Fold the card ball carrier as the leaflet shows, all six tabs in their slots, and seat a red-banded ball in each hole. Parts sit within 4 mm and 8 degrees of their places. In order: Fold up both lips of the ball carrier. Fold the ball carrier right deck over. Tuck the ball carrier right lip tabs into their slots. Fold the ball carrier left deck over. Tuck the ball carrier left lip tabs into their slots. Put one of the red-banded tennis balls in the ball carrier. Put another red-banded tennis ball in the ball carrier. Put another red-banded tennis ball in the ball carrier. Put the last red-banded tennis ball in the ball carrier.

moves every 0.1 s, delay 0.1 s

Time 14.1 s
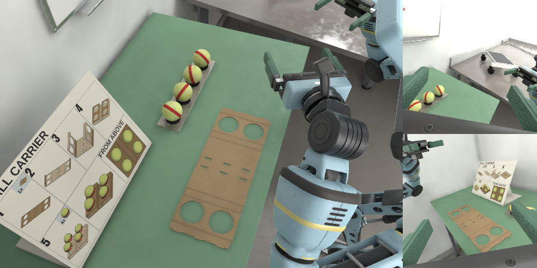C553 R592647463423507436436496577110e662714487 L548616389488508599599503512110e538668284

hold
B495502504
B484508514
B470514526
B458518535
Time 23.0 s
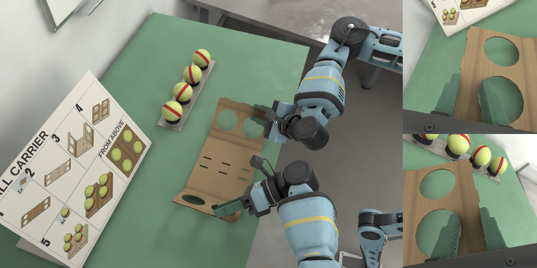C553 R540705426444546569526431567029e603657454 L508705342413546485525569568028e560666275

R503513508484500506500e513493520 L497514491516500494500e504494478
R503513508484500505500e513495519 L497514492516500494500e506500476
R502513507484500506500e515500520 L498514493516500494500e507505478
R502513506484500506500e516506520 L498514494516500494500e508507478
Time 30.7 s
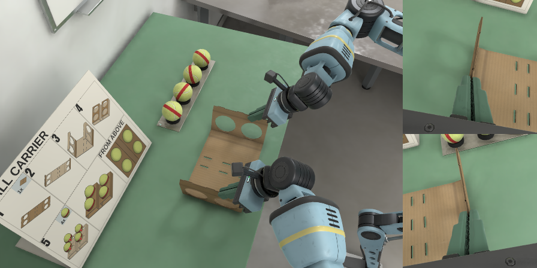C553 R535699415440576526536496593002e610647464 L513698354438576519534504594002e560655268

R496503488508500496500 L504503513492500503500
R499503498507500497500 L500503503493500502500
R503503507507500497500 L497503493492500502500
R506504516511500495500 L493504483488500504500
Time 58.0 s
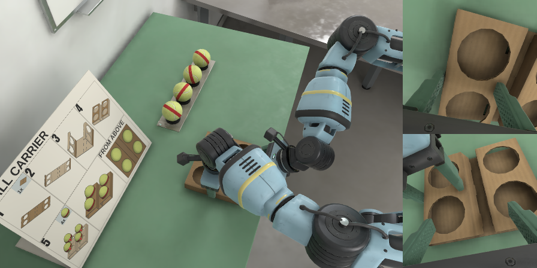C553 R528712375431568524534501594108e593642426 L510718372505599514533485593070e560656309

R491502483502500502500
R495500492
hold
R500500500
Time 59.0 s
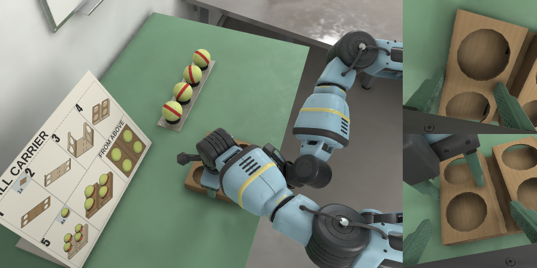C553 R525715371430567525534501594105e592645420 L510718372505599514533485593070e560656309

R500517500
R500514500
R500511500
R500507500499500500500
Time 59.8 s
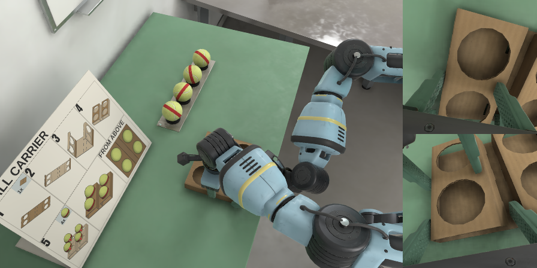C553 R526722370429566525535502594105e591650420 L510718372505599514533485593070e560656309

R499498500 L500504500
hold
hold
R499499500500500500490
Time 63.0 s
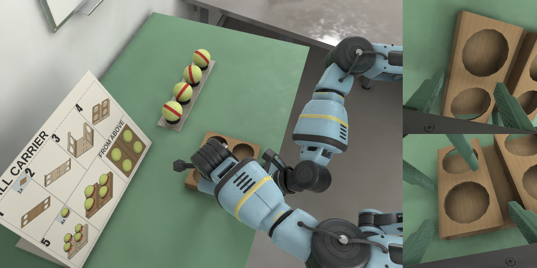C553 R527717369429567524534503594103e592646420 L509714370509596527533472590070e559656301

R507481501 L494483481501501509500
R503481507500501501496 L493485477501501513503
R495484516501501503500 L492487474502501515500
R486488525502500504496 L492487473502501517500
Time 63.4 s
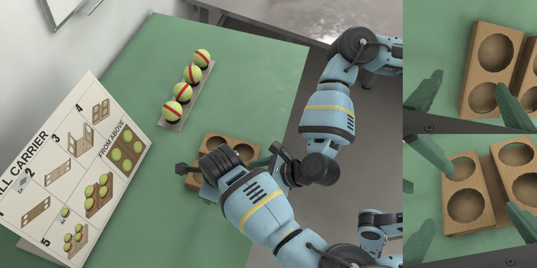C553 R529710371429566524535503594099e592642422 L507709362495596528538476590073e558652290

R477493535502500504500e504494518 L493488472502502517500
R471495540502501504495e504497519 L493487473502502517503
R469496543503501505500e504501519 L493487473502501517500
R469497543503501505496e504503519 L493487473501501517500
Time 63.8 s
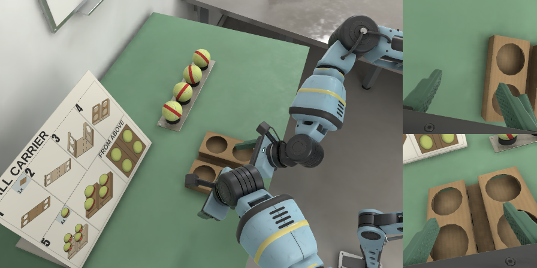C553 R519707386425560527536502593090e594640430 L504703350471590531545484588076e560648271

R469496543503500505500e504503518 L493487473501502517500
R469495543502500506496e504504515 L493486474502502517503e506499481
R470497543502501506500e503506513 L494487474502501516500e514499470
R469497542502501505497e502509510 L495488477502501515500
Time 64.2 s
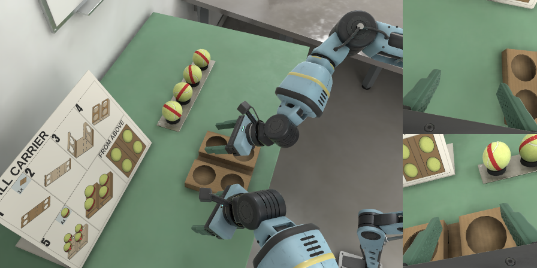C553 R504705407420552530536501593082e596642438 L500696338447578534549495587079e567646252

R470501542503501504500e502513509 L497493482501501511500
R471500541502500505500e501510506 L497494489500501507500
R475503536502500504500e500512503 L498498495
R479504530502500503500e499514501
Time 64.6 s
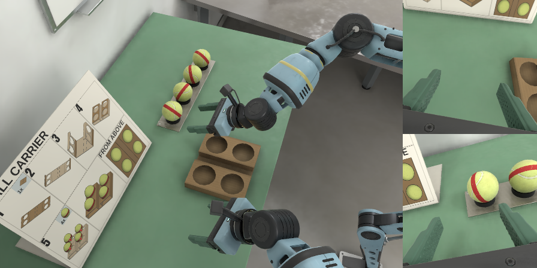C553 R493706423418547533537500593079e597645440 L499694332439571535550500586079e570647246

R484503520501500502500e499511499 L500499500
R491504513e500508500
R496502506500500501500e500504500
hold
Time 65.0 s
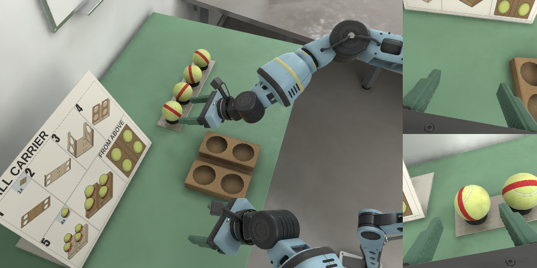C553 R487707431417544533537500593079e596651441 L499694332439571535550500586079e570647246

hold
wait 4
R500500499
hold
hold
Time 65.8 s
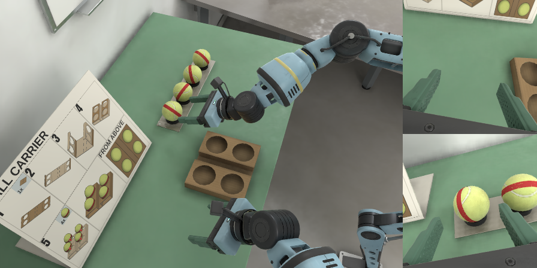C553 R487707431416544533537500593079e596651440 L499694332439571535550500586079e570647246

hold
R495502503
R489505506
R482509508
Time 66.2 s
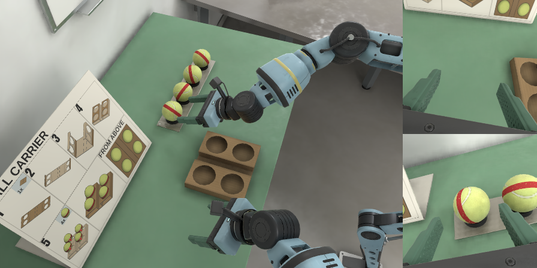C553 R484708432417544533537500593079e596653439 L499694332439571535550500586079e570647246

R479512509
R480511509
R483509508
R488506505
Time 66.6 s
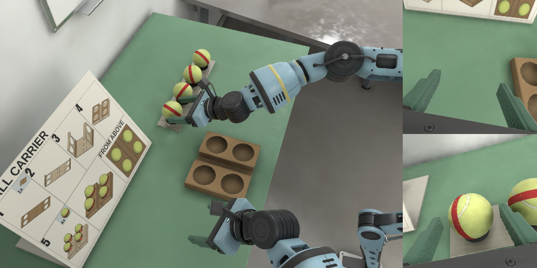C553 R477712436417544533537500593079e594660432 L499694332439571535550500586079e570647246

R493504503
hold
hold
hold
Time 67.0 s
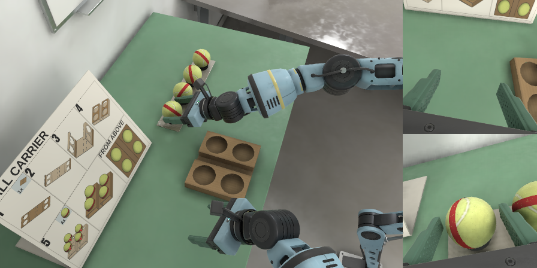C553 R474714437416544533537500593079e593666425 L499694332439571535550500586079e570647246

hold
R500500500500500500497
hold
R500500500500500500497
hold
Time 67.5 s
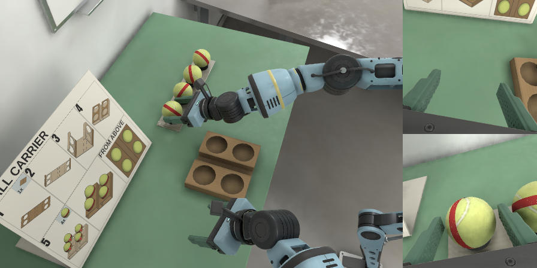C553 R474714437416544533537500593073e593666425 L499694332439571535550500586079e570647246

R500500500500500500497
hold
R500500500500500500497
hold
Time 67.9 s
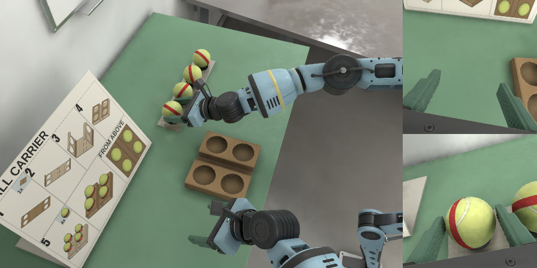C553 R474714437416544533537500593067e593666425 L499694332439571535550500586079e570647246

R500500500500500500497
hold
hold
R500500500500500500497
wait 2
R500499500500500500497
hold
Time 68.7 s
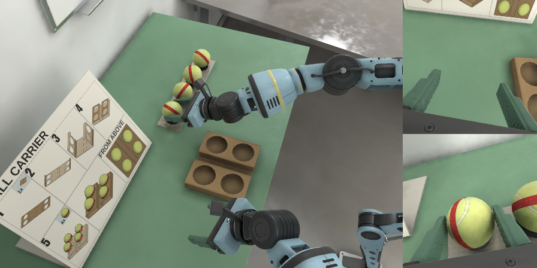C553 R474714437416544533537500593062e593666425 L499694332439571535550500586079e570647246

R500496500
R500492500500500500497
R501486498
R503482495500499499500
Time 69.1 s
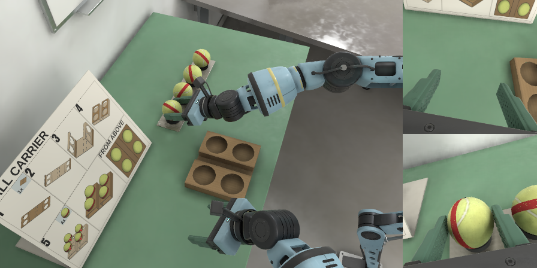C553 R474711436417544533537500593060e593663427 L499694332439571535550500586079e570647246

R506481487500498498500
R510484478499496496497
R515491465498493494500e502472510
R520497458498492493500
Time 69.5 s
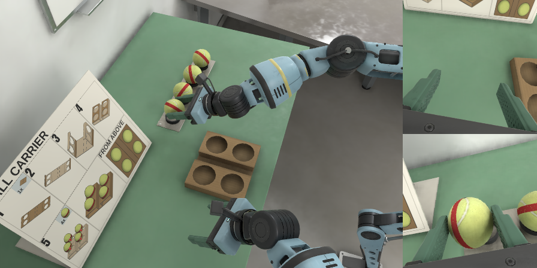C553 R479704427417549527531500595058e594652433 L499694332439571535550500586079e570647246

R523501453499491492500
R524503451499490491497
R524503449498490491500
R524503449498490491500
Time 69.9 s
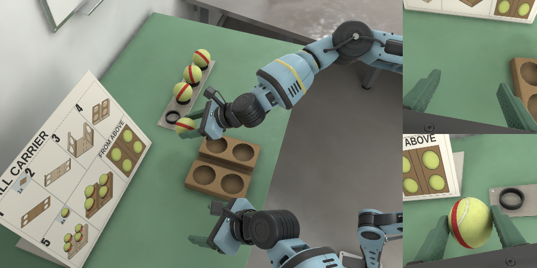C553 R487705409420558517519498598057e595646434 L499694332439571535550500586079e570647246

R524502449498491492500e499487490
R524503451498491492500e498489488
R521503456499492493500e498493488
R518503463499494494497e498496489
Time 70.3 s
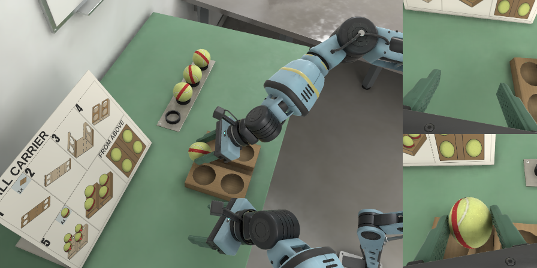C553 R498706387426567505506499600056e594641431 L499694332439571535550500586079e570647246

R513502474499496496500e498498491
R508501483499498498500e499499495
R504501492e500500497
Re501499500
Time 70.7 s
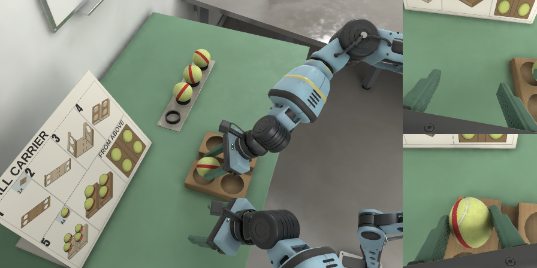C553 R503707377429571500501500600055e593640426 L499694332439571535550500586079e570647246

hold
hold
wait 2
R497503501
R494506502
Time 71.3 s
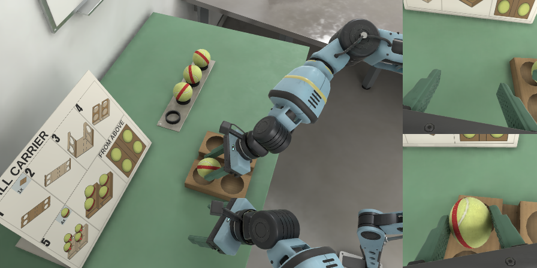C553 R502707377429571500501500600055e593641426 L499694332439571535550500586079e570647246

R492511502
R492513503
R495514502
R498512501
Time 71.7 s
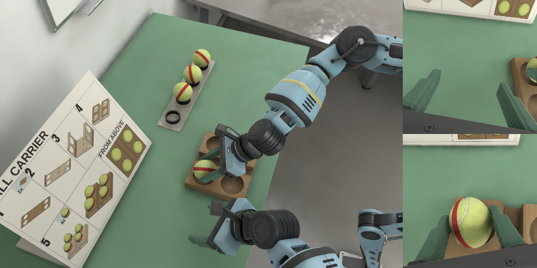C553 R500711378429571500501500600055e593644425 L499694332439571535550500586079e570647246

R500510500
R500507500
hold
R500501500500500500526
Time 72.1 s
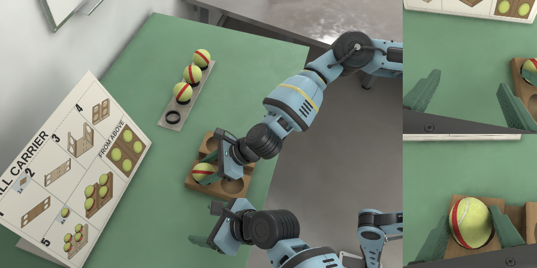C553 R499715378429571500501500600055e592647424 L499694332439571535550500586079e570647246

hold
hold
hold
hold
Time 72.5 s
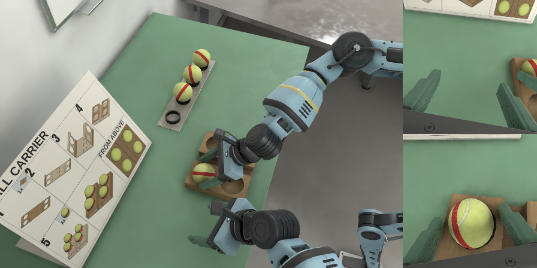C553 R499715378429571500501500600081e592647424 L499694332439571535550500586079e570647246

hold
hold
R502497500
R504492500
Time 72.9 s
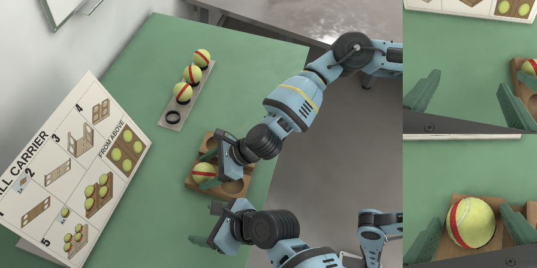C553 R499715378429571500501500600081e592647424 L499694332439571535550500586079e570647246

R506485500
R507479502
R507477508500501500500e504480511
R506479517500503500500e507480514
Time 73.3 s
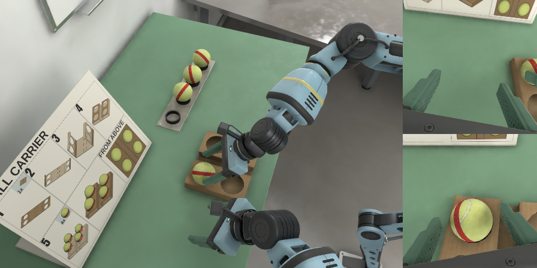C553 R502707380429570501501500600081e594641428 L499694332439571535550500586079e570647246

R502484529500505501500e506486517
R498491539501506501500e507492520
R493493549501508502500
R492500555500509502500
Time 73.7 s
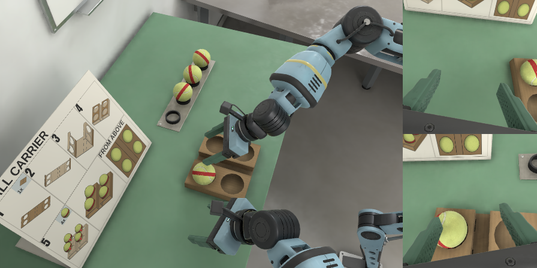C553 R502702395428569508510500599081e597636437 L499694332439571535550500586079e570647246

R491499557500509502500
R491499557501509502497e508500519
R491499557501510502497
R491498557500510502500
